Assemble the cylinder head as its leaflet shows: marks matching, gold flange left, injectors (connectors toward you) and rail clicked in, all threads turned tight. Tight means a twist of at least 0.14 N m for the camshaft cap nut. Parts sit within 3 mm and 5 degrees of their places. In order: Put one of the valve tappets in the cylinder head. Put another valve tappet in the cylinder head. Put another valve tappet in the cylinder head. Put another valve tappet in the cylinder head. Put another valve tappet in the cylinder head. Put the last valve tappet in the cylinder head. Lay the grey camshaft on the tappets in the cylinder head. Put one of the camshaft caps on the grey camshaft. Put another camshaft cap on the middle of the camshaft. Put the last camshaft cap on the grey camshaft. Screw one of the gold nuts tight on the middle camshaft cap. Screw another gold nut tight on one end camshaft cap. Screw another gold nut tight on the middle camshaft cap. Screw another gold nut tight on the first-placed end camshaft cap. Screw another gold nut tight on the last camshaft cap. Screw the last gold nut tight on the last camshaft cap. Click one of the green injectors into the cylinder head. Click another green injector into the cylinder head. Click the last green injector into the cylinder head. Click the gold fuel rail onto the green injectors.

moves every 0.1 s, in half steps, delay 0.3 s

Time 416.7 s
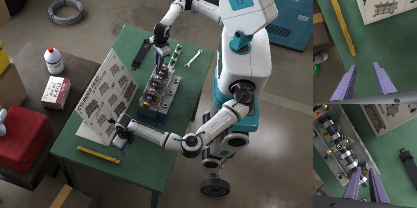C556 R519890570500600500440500580021e554831636 L480905447500600501550499587045e549834419

hold
R500500500500508500500
R500500500500548500500
R500500500500592500500
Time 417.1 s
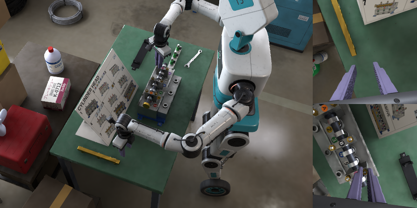C556 R519890570500600500438500579012e554831636 L480905447501600500550499587045e549834419

R500500500500612500500
R499500502500616500500
R499500502500616500500
R499500502502616501500
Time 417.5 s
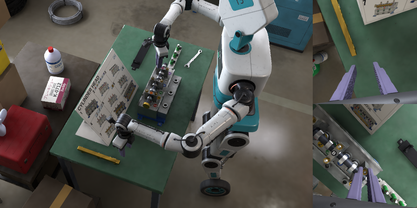C556 R519890570500600500491500600012e554832636 L480905447501600500550499587045e549834419

R499500502502616501500e501494503
R499500502500614500500
R499500502500614500500
R499500502500616500500
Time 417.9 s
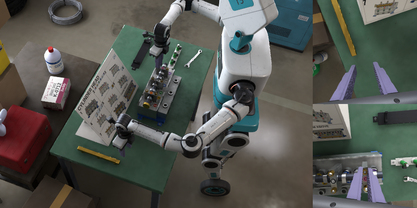C556 R519890570500600500571500571012e554832636 L480905447501600501550499587045e549834419

R499500502500616500500
R499500502500616500500
R501500503500616500500
R501500503500616500500
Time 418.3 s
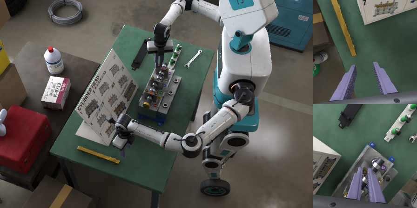C556 R519890570500600500600500492012e554832636 L480905447501600501550499587045e549834419

R501500503501616498500
R501500503501616498500e497496497
R501500503501616498500
R502500501500614500500
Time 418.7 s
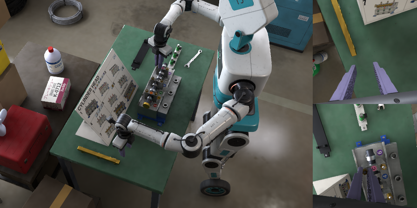C556 R519890570500600500557500418012e554833636 L480905447501600501550499587045e549834419

R502500501500614500500
R502500501501616498500
R502500501501616498500
R502500501500616500500
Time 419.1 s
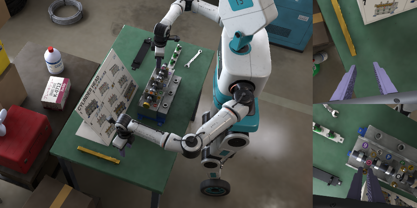C556 R519890570500600500475499403012e554833636 L480905448501600500550499587045e549834419

R502500501500616500500
R502500501501608498500
R500500500501566498500
R500500500500524500500
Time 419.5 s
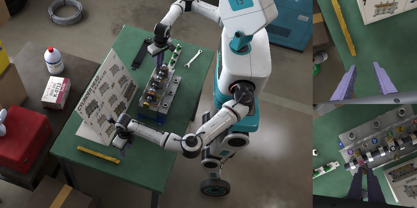C556 R519890570500600500409499458012e554834636 L480905447501600501550499587045e549834419

R500500500500504500500
hold
R500500500500498500510
R500500500500500500509
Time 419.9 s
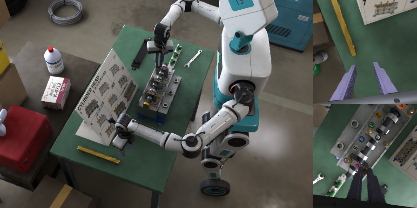C556 R519890570500600500401500487012e554835636 L480905447501600500550499587045e549834419

hold
hold
R500500500500492500500
R500500500500450500500
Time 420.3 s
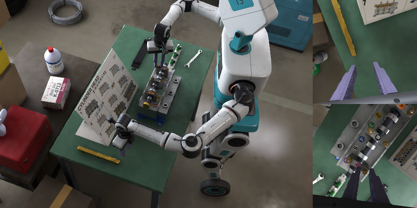C556 R519890570500600500401500487022e554835636 L480905448501600500550499587045e549834419

R500500500500408500500
R500500500500388500500e501492503
R500500500500384500500
R500498500500384500500
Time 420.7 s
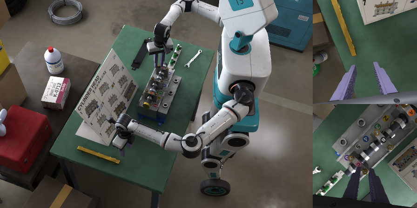C556 R519890570500600500412500453021e554834636 L480905448501600500550499587045e549834419

R500500500500386500500
R500500500500386500500
R500500500500384500500
R500500500500384500500
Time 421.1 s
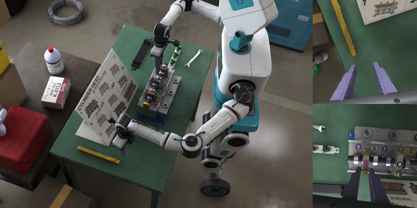C556 R519890570500600500479500402021e554833636 L480905447501600500550499587045e549834419

R500500500500384500500
R500500500500384500500
R500500500500384500500
R500500500498386499500
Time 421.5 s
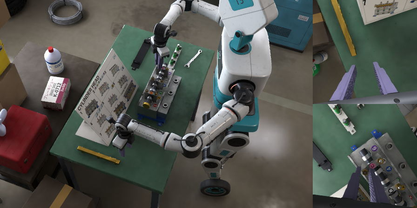C556 R519890570500600500562500421021e554833636 L480905448501600500550499587045e549834419

R500500500498386499500
R500500500500384500500
R500500500500384500500e497490497
R500500500500384500500
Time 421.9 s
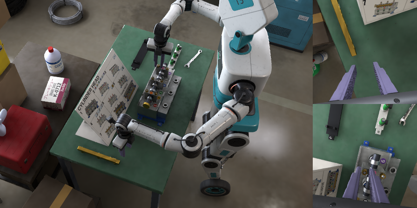C556 R519890570500600500600500496021e554833636 L480905448501600500550499587045e549834419

R500500500500384500500
R500498500500384500500
R500500500500386500500
R500500500500386500500
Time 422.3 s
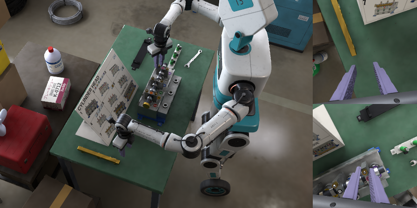C556 R519890570500600500566500575021e554832636 L480905447501600500550499587045e549835419

R500500500500384500500
R500500500500384500500
R500500500500392500479
R500500500502432501500
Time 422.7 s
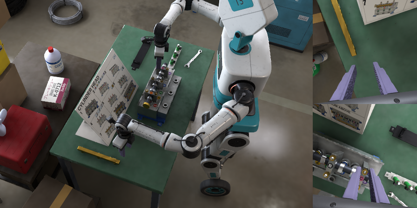C556 R519890570500600500486500599021e554832636 L480905447501600500550499587045e549835419

hold
hold
hold
hold
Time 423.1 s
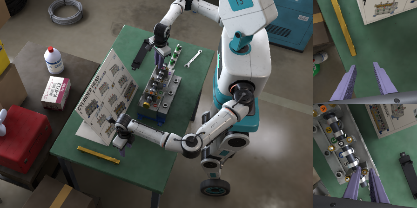C556 R519890570500600501438500579020e554832636 L480905447501600500550499587045e549835419

R500500500500508500500
R500500500500548500500
R500500500500592500500e500494500
R500500500500612500500
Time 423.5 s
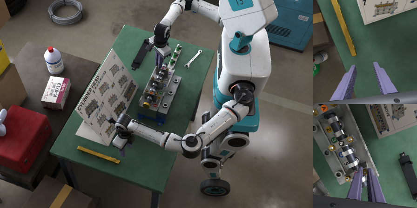C556 R519890570500600501441500580012e554832636 L480905448501600500550499587045e549835419

R499500502500614500500
R499500502500614500500
R499500502500616500500
R499500502500616500500
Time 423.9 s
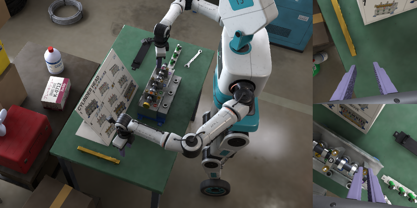C556 R519890570500600500513500599012e554831636 L480905447500600501550499587045e549834419

R499500502500616500500
R499500502500616500500
R499500502502616501500
R499500502502616501500
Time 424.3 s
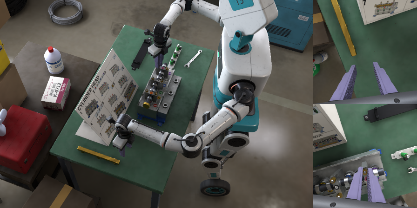C556 R519890570501600500584500554012e554832636 L480905447501600501550499587045e549834419

R499500502500616500500e501496503
R499500502500616500500
R501500503502616501500
R501500503502616501500
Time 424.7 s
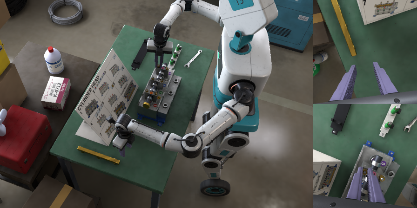C556 R519890570500600500595499470012e554832636 L480905447501600501550499587045e549834419

R501500503500614500500
R501500503500614500500
R502500501502616501500
R502500501503616499500
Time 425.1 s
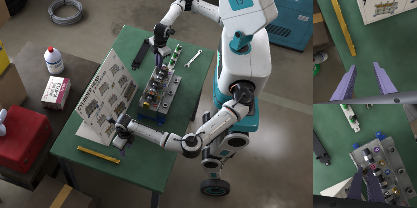C556 R519890570500600499538499408012e554833636 L480905447501600501550499587045e549834419

R502500501501616498500
R502500501500616500500
R502500501500616500500e500498500
R500500500500614500500
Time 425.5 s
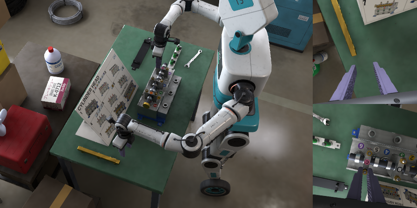C556 R519890570500600500454500411012e554834636 L480905447501600500550499587045e549834419

R500500500500606500500
R500500500500568500500
hold
hold
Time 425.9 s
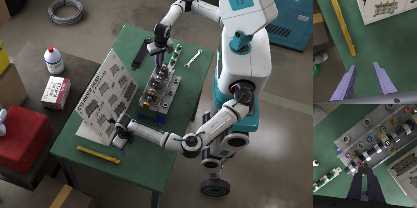C556 R519890570499600500402499482012e554834636 L480905447500600500550499587045e549834419

R500500500500500500500
hold
R500500500500500500510
R500500500500500500509
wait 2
R500500500500492500500
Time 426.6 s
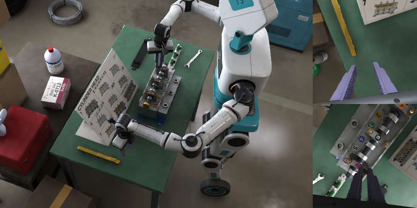C556 R519890570499600500401499487012e554834636 L480905448501600500550499587045e549834419

R500500500500452500500
R500500500500408500500
R500500500500388500500
R500500500500386500500
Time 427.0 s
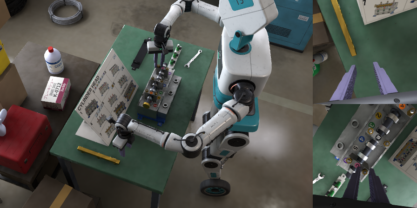C556 R519890570499600500404500472021e554834636 L480905448501600500550499587045e549834419

R500500500500384500500
R500500500500384500500
R500500500500384500500
R500500500500384500500
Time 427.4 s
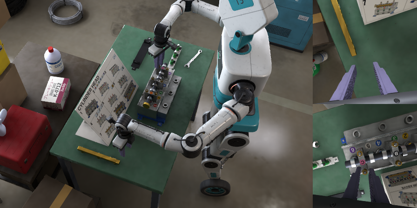C556 R519890570500600500449500414021e554834636 L480905448501600500550499587045e549834419

R500500500500386500500
R500500500500386500500
R500500500500384500500
R500500500500384500500e501492503
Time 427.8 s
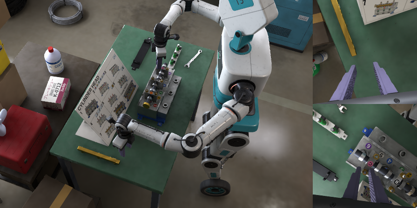C556 R519890570500600500533500406021e554833636 L480905447501600500550499587045e549834419

R500500500500384500500
R500500500500384500500
R500500500500384500500
R500500500500384500500
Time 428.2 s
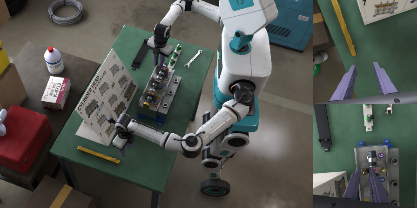C556 R519890570500600500594500465021e554832636 L480905448500600501550499587045e549834419

R500500500500386500500
R500500500500386500500
R499500502500384500500
R499500502500384500500
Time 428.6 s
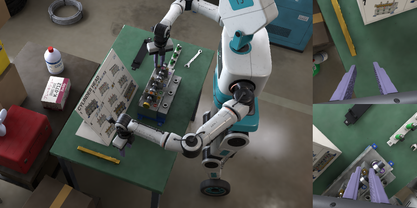C556 R519890570500600500587500549021e554832636 L480905447501600500550499587045e549834419

R500500500500384500500
R500500500500384500500
R500500500502386501500
R500500500502394501479
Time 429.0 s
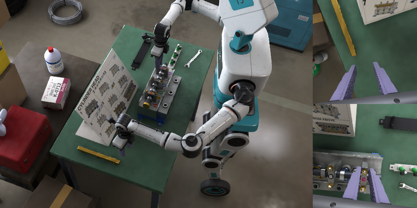C556 R519890570500600500518500598021e554832636 L480905448501600500550499587045e549834419

R500500500500432500500
hold
hold
hold
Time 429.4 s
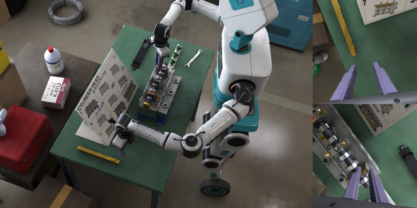C556 R519890570500600500440500580021e554832636 L480905447501600500550499587045e549834419

hold
R500500500500508500500
R500500500500548500500
R500500500500590500500
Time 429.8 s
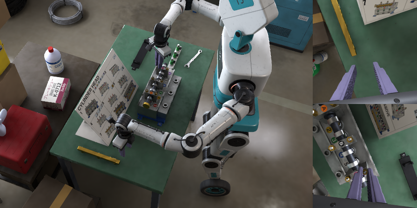C556 R519890570500600500439500579012e554832636 L480905447501600501550499587045e549834419

R500500500500610500500e500496500
R499500502501616498500
R499500502501616498500
R499500502500616500500
